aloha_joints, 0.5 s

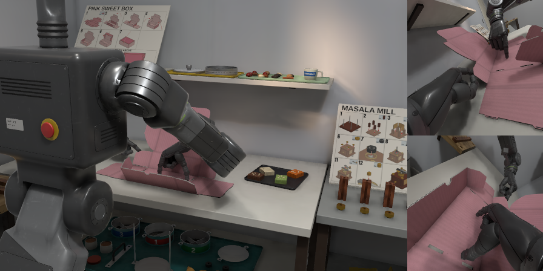R joints 48 19 -53 72 77 -70 -58, 490 -32 14, 4 2 -100, -3 100 1, 67, tips 15 -11 122, 16 99 125, 6 44 74, -10 40 66, -21 39 59. L joints 53 38 -66 50 137 -55 -81, 558 208 15, 3 -46 -89, -49 77 -41, 0, tips 32 -78 94, 28 -111 122, 5 -40 64, -10 -37 59, -22 -38 54. Torso joints 372. Base. Camera -726 -688 536, 88 39 -26, 41 -91 2
[0.918, 0.665, -1.144, 0.873, 2.390, -0.957, -1.421, 0.00, 0.032, -0.078, 0.094, 0.028, -0.111, 0.122, 0.005, -0.040, 0.064, -0.010, -0.037, 0.059, -0.022, -0.038, 0.054, 0.839, 0.335, -0.921, 1.264, 1.337, -1.226, -1.018, 0.70, 0.015, -0.011, 0.122, 0.016, 0.099, 0.125, 0.006, 0.044, 0.074, -0.010, 0.040, 0.066, -0.021, 0.039, 0.059, 0.372, 0.000, 0.000, 0.000]

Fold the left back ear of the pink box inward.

[0.899, 0.949, -1.339, 1.504, 2.253, -0.412, -0.974, 0.01, 0.032, -0.078, 0.094, 0.029, -0.110, 0.122, 0.005, -0.040, 0.064, -0.010, -0.037, 0.060, -0.022, -0.038, 0.054, 0.835, 0.329, -0.935, 1.249, 1.321, -1.225, -1.022, 0.54, 0.014, -0.008, 0.122, 0.017, 0.091, 0.127, 0.006, 0.044, 0.074, -0.010, 0.040, 0.065, -0.021, 0.039, 0.059, 0.371, 0.000, 0.000, 0.000]
